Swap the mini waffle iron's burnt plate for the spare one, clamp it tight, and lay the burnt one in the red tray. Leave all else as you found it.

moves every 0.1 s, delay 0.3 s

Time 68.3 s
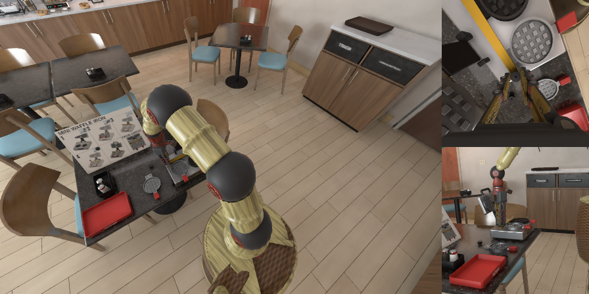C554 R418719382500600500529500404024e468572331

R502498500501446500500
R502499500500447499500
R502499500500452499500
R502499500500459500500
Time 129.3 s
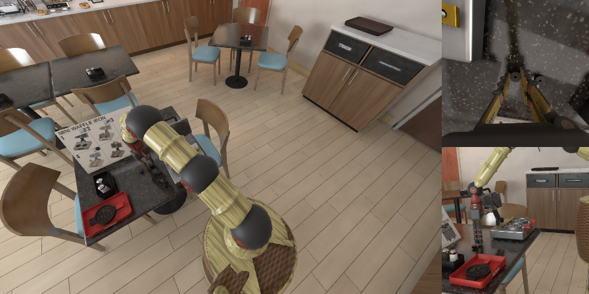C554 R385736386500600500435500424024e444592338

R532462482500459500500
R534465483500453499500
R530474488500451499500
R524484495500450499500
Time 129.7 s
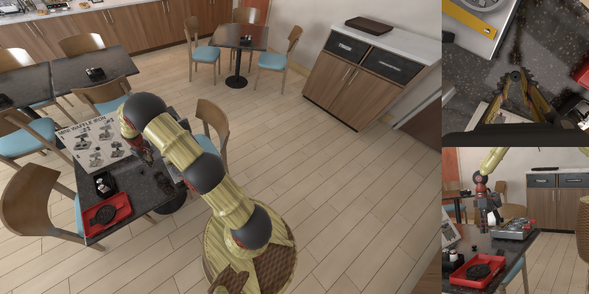C554 R394720380499600501474500403024e452575333

R520493501500450499500
R518496505500451499500
R517497506500451499500
R517496505501450500500
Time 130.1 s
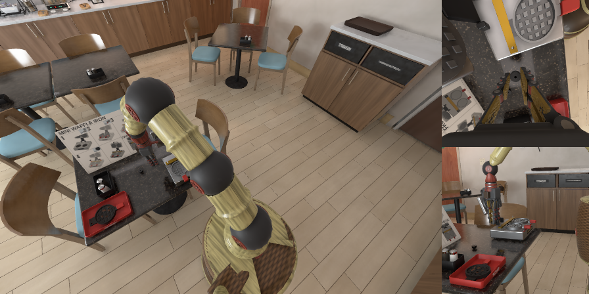C554 R404712377500600500548500412024e459566330

R518497504501450500500
R518497505501451500500
R516499506500456500500
R515502506500464500500
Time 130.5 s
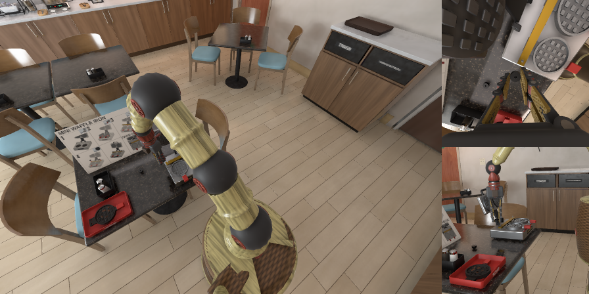C554 R412712379500600500595500469024e463564331

R512505505500478500500
R508506503501490500500
R504505501
R502503500
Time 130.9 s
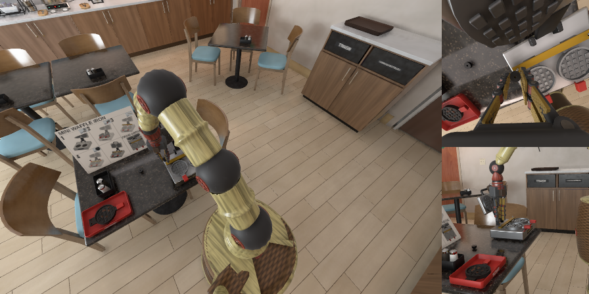C554 R417713382500600500598500521024e466563333

R501500500500500500500
hold
hold
hold
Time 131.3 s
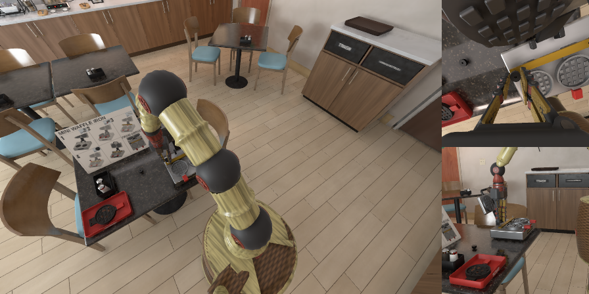C554 R418715382500600500597500524024e465564333

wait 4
R501499499
R501500499
R501501500
R500503500500499500500
R500505500
R501506500
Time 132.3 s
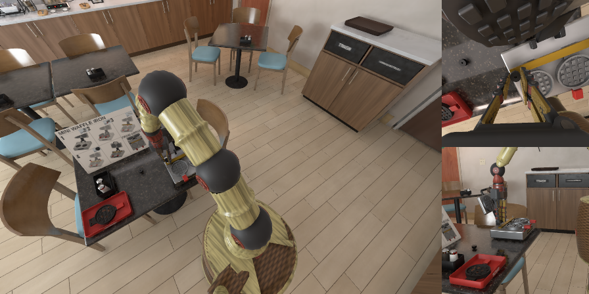C554 R418715382500600500597500524024e465565334

R501505500
R501504500
hold
hold
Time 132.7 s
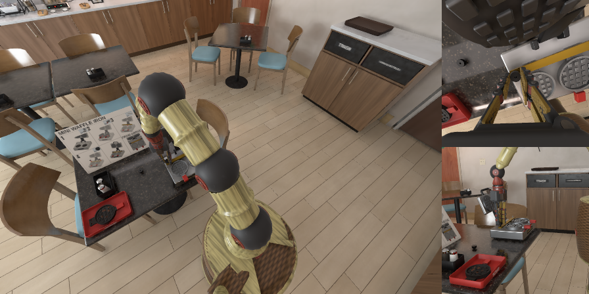C554 R418719382500600500597500525024e464567335

R502499499
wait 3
R502499499499518500500
R502499499499537501500
R502499499499548501500
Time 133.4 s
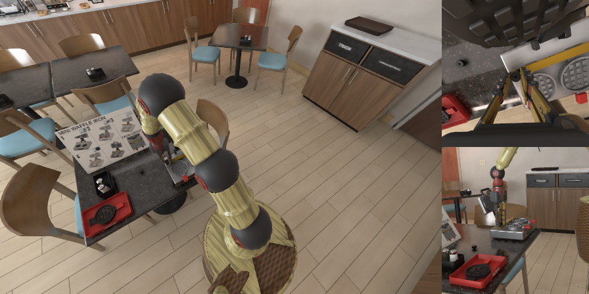C554 R418719382500600501597500525024e464567335

R502499499499553500500
R502499499499555500500
R502499499499555501500
R502499499499555501500
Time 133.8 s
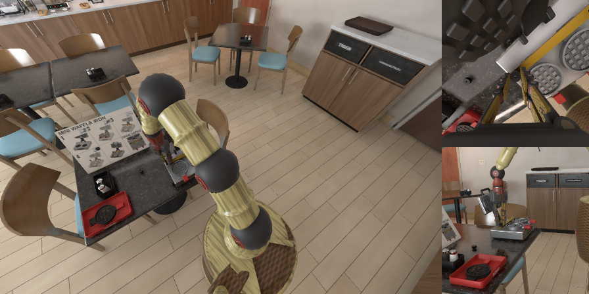C554 R418719382500600500598500479024e464567335

R502499499499555500500
R502499499499556500500
R502499499499556500500
R502499499499555500500
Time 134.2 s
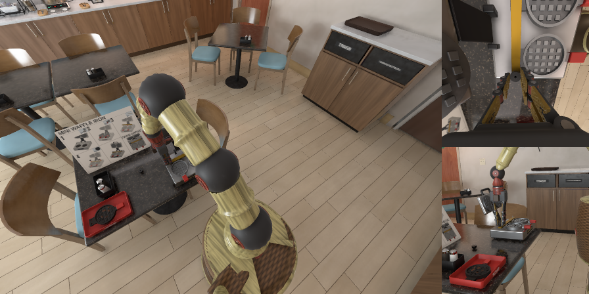C554 R418719382500600500542500409024e464567335

R502499499499555501500
R502499499499555501500
R501499499499555501500
R501499499499555501500
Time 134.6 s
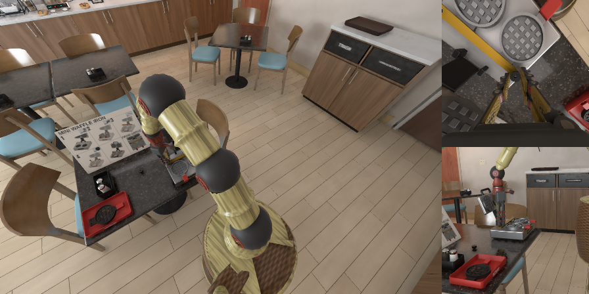C554 R418719383500600500470501405024e464567335

R501499499499555501500
R501499499499555501500
R501499499499555501500
R501499499499555501500
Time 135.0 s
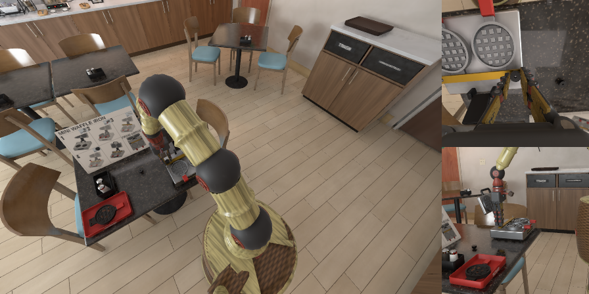C554 R418719383501600501405501468024e464568335

R501499499499555502500
R501499499500555501500
R501499499500555501500
R501499499500555501500
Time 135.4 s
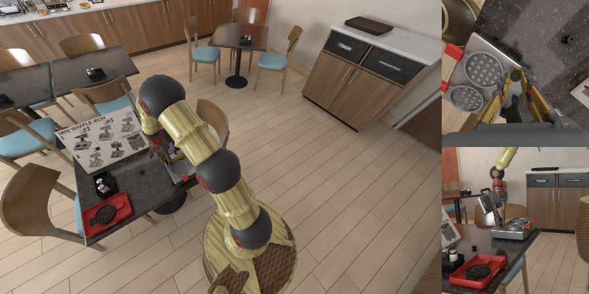C554 R418719382501600500413501549024e464568335

R501499499500554501510
R501499499500549501500
R501499499500542501500
R501499499500525500500
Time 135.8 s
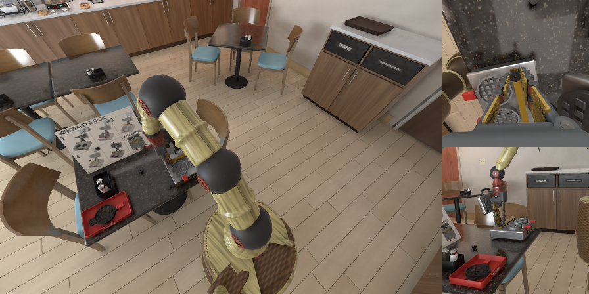C554 R418719382500600500478500597024e464568335

hold
R501499500500501501500
R501498501500500501500
hold
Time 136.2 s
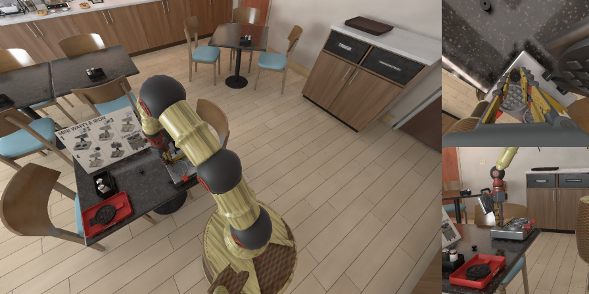C554 R418720382501600500527500596029e464568334

R501498500
hold
hold
R501498500500482500500
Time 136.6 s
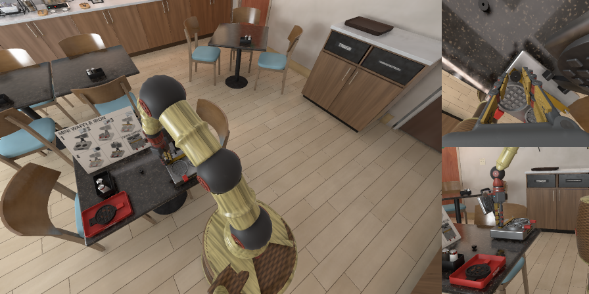C554 R418720382500600500527500596034e464568335

R501498500500463500500
R501498500500453500500
R502498500501448500500
R502499500501446500500
R501499499500445500500
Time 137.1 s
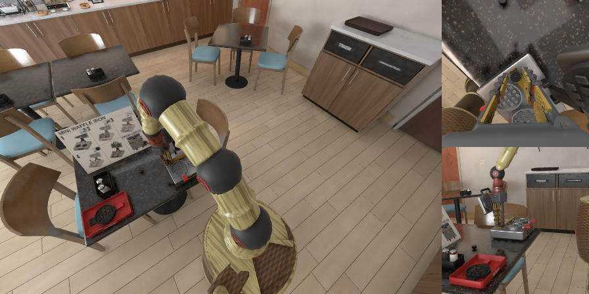C554 R418720382500600500491500600034e464568335

R501498499500445500500
R501498500500445500500
R501498500500446500500
R501498500500446500500
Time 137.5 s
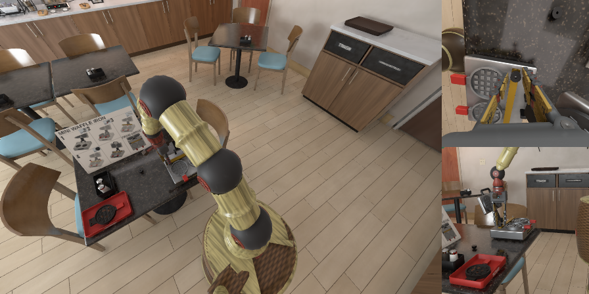C554 R418719382500600500415500553034e464568334

R502498500501445500500
R502498500501445500500
R501498499500445500500
R501499499500445500500
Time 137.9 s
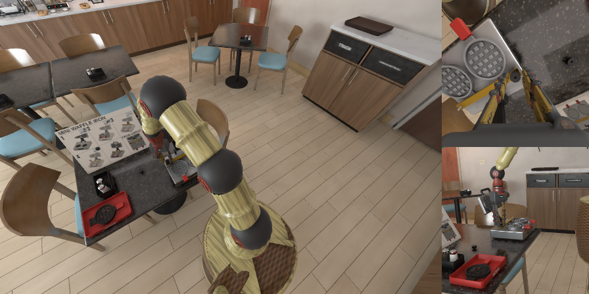C554 R418719382500600500404500472034e464568334

R501499500500446500500
R501498500500446500500
R501498500501445500500
R501498500501445500500
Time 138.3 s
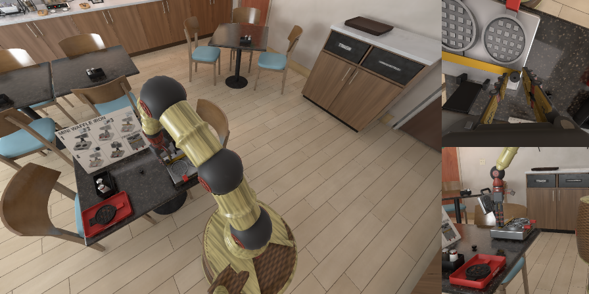C554 R418719382500600500456500410034e464568334

R501498500500446500500
R501498500500446500500
R502498500501445501500
R501498500501445501500
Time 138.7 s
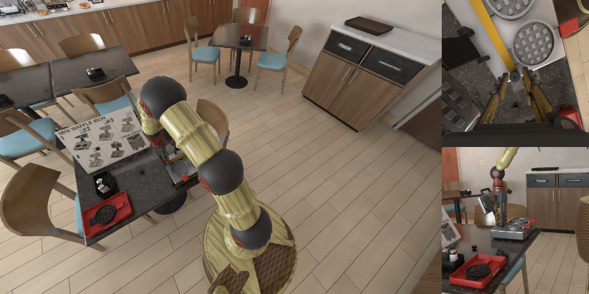C554 R418719382501600500537500407034e464568334

R501498500500445500500
R501499500500446499482
R502499500501451500500
R502499499501458500500
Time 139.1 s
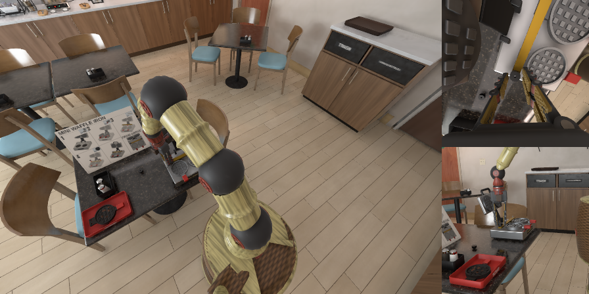C554 R417719382500600500594500465034e465568334

R501498499500475500500
R501498499500495500500
R501498500500517501500
R501498500500535501500
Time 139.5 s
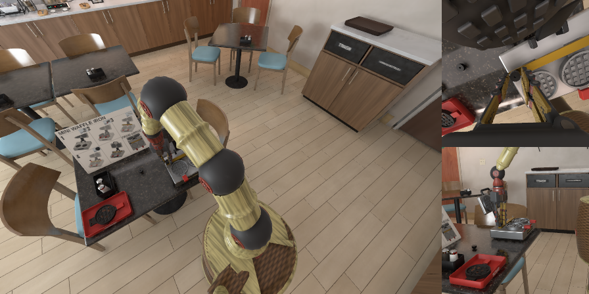C554 R418719382500600500597499524026e465569334

R501498500499547500500
R501498500499553500500
R502498500499554500500
R502498500500554500500
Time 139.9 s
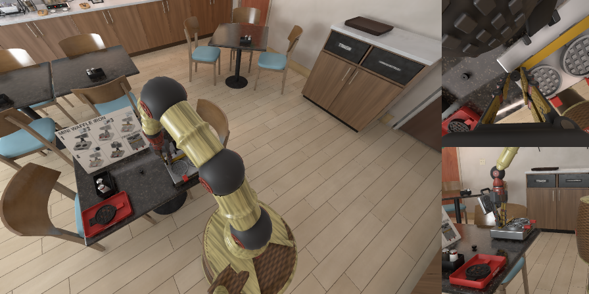C554 R418719382500600500598500479025e465569334

R502498500500555500500
R502498499499555501500
R502498499499555501500
R503498499499555500500
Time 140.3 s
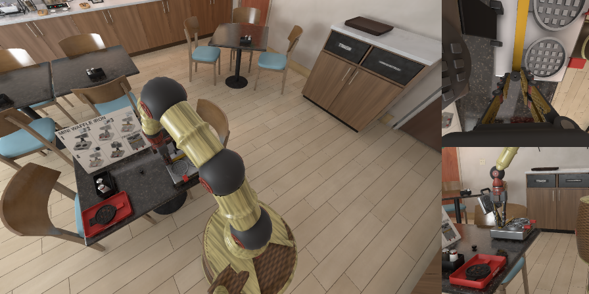C554 R418719382501600500550500413025e465569334

R503498499499555500500
R503498498499555500500
R502498498499555500500
R502498498499555500500
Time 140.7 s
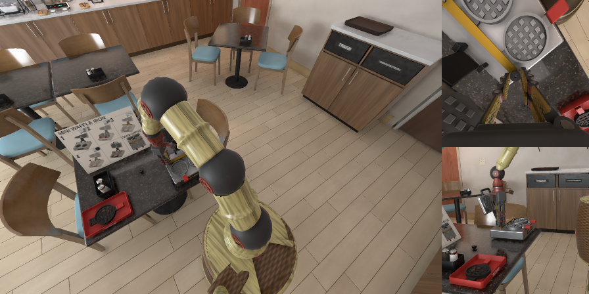C554 R418719382500600500479500402025e465569333

R502498498498554501500
R502498498498554501500
R502498498499555501500
R502498498499555501500
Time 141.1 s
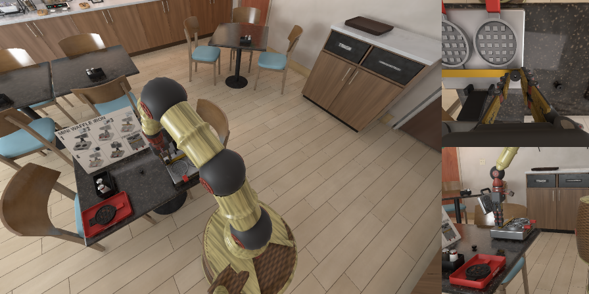C554 R418719382500600501409501459025e465569333

R501498498499555501500
R501498498499555501500
R501498498499555501500
R501498498499555501500
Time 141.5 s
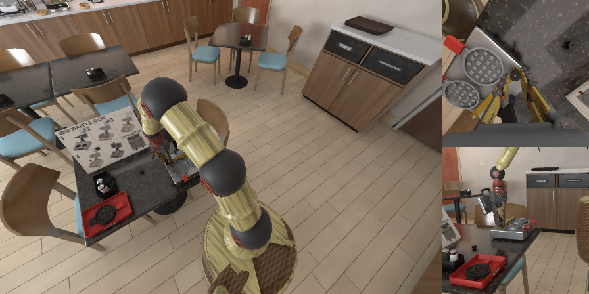C554 R418720382500600501405500530025e465569333

R500498498499555501500
R500498498499554501510
R500498498499549501500
R500498499500542501500
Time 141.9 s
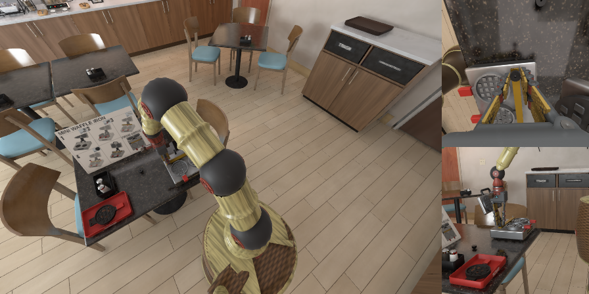C554 R418720382500600500468500595025e465569333

R500498499500525500500
hold
hold
hold
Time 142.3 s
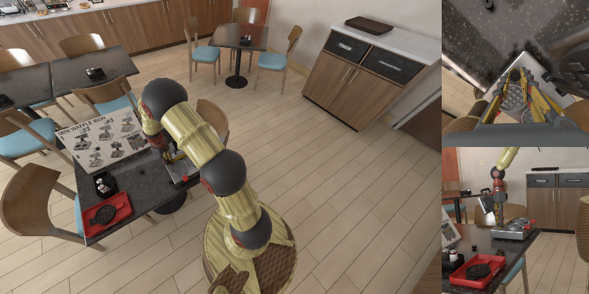C554 R418720382500600500527499596026e465569333

hold
hold
R502498499500482500500
R501498499500464500500
R501498500500453500500
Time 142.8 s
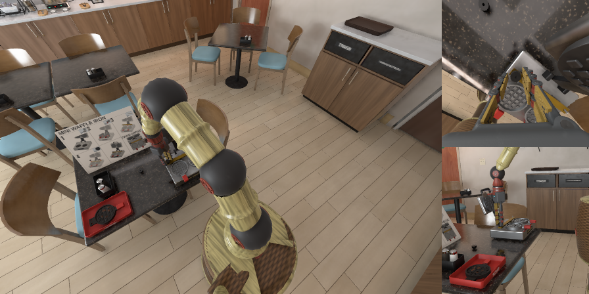C554 R418719382500600500527500596035e465569333

R501498500500448500500
R501498500500446501500
R501498500500445501500
R502498500501445500500
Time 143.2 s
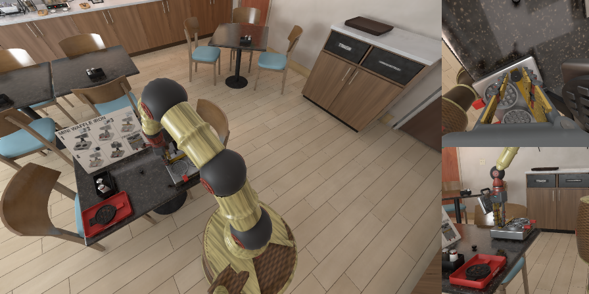C554 R418719382501600500462500593035e465569333

R502498500501445500500
R501499500500445500500
R501499500500446500500
R501499500501446500500
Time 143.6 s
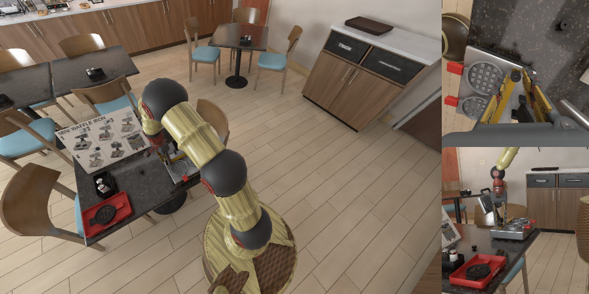C554 R418719382500600500406500534035e465569333

R502498500501445500500
R502498500500445500500
R501498500500445500500
R501498500501445500500
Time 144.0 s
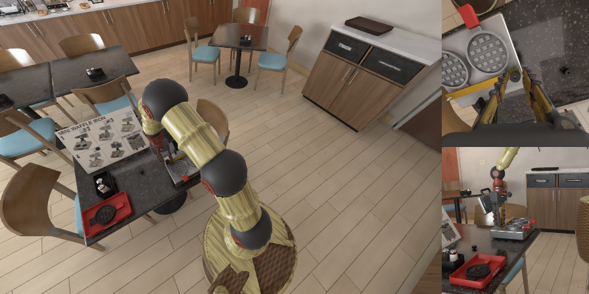C554 R418720382500600500407500463035e465569333

R501498500501446500500
R501498500501446500500
R501499499500445500500
R501499499500445500500
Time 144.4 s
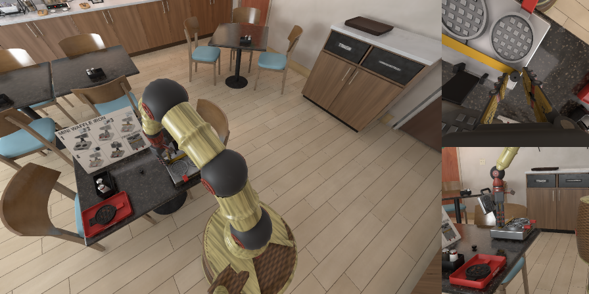C554 R418719382500600500475500403035e465569333

R502499500501445500500
R501498500501445500500
R501498500500446500500
R501498500500446500500
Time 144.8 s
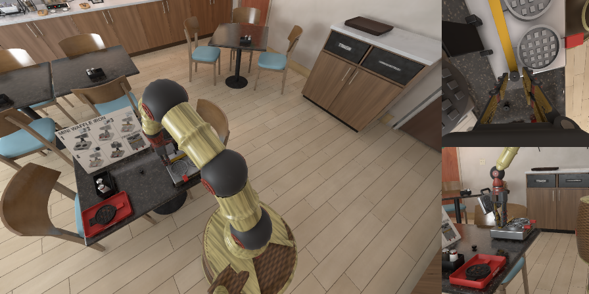C554 R418720382500600500546500411035e465570333

R502499500501446500482
R501498500501450501500
R501498499500458500500
R502498499500476500500
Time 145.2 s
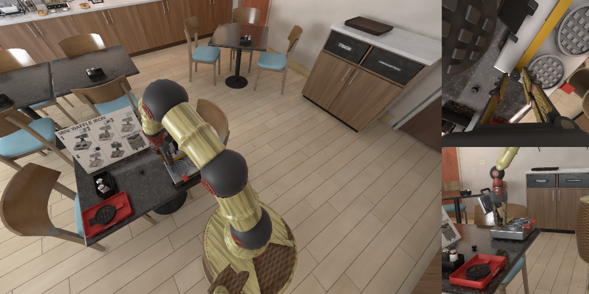C554 R418719382501600500599500484035e465570333

R501499500500495500500
R501499500500517500500
R501499500500535500500
R501499500500546500500
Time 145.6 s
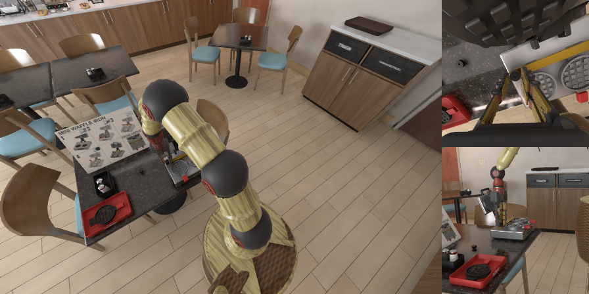C554 R418719382500600500597500523026e466570333

R502499500499552501500
R502499500499555501500
R502499500499555500500
R503499500500555500500
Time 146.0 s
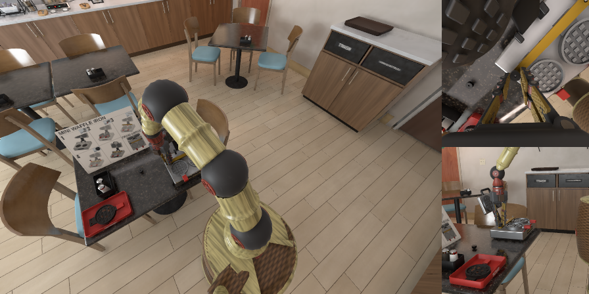C554 R418719382500600500591500459025e466570333

R503499500499555500500
R503499499499555500500
R503499499499555500500
R503499499499554500500
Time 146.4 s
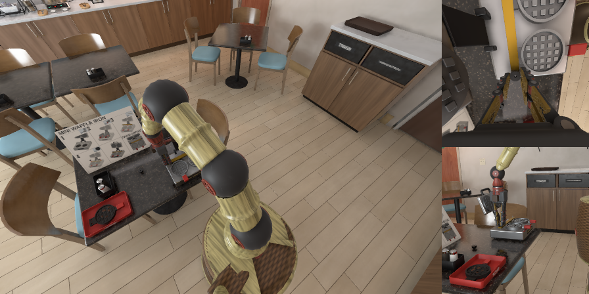C554 R418719382500600500541500409025e466570333

R503499498499554500500
R503499498499555500500
R503499498498555500500
R503499498498555501500
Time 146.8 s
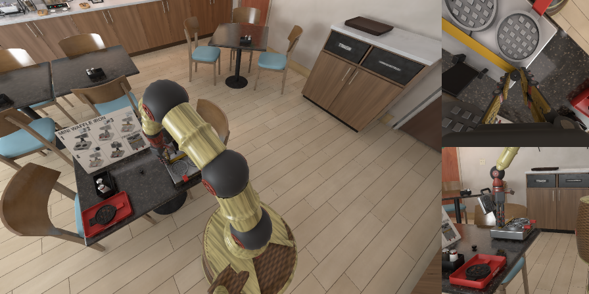C554 R418719383500600501451501413025e466570333

R503499497499555501500
R502499497499555501500
R502498497498555501500
R502498497498555501500
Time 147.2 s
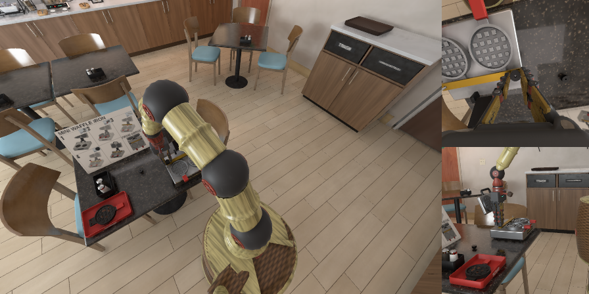C554 R418719383500600501402500479025e466570332

R501498497499554501500
R501498497499554501500
R501498498499555501500
R500498498499555501500
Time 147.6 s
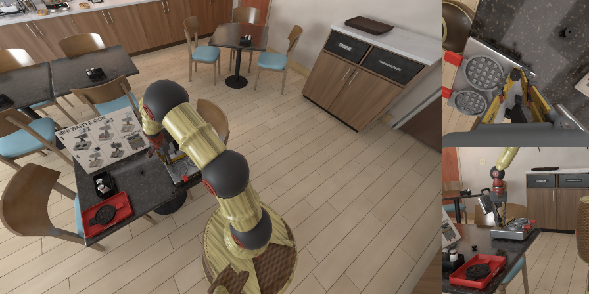C554 R418720382500600500418500558025e466570332

R500498498499554500510
R500498498499550500500
R500498498499542501500
R500498499500525501500
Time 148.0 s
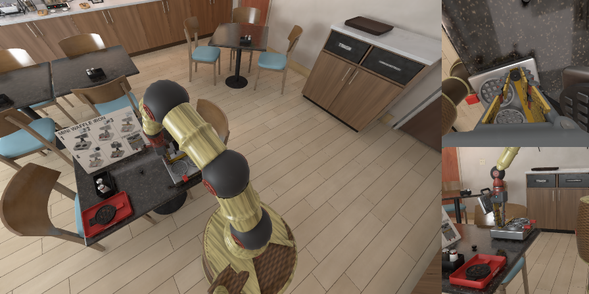C554 R418720382500600500487500599025e466570333

hold
hold
hold
hold
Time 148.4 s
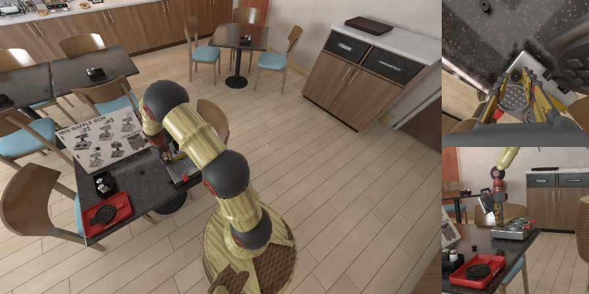C554 R418719382500600501528499596035e466570333

hold
R501499500500482500500
R501499500500463500500
R502498499500453500500
R502498499500448500500
R501498500501446500500
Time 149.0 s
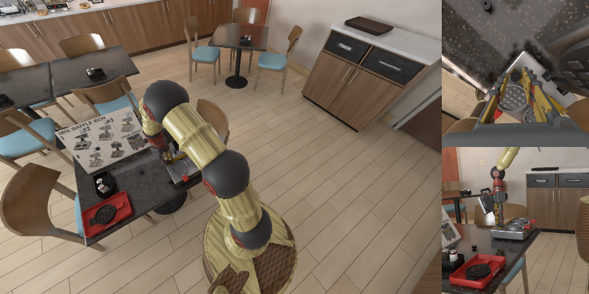C554 R418720382500600500509500600035e466570333

R501499500501445500500
R501498500500445500500
R501498500500446500500
R501498500501446500500
